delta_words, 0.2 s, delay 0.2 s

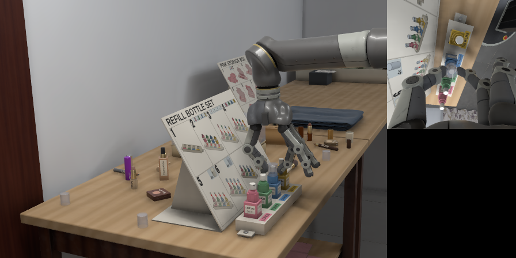R 187 430 1349, 5 100 -1, 95 -6 -30, 18, tips 0 -22 174, 30 105 172, 0 20 177, -30 95 176. Base. Camera 543, -1 24 97, 100 3 0

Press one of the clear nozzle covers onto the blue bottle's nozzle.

R down 1 tipaway 0 open 8t500495500i500502500m500505500r500500500 B500500500
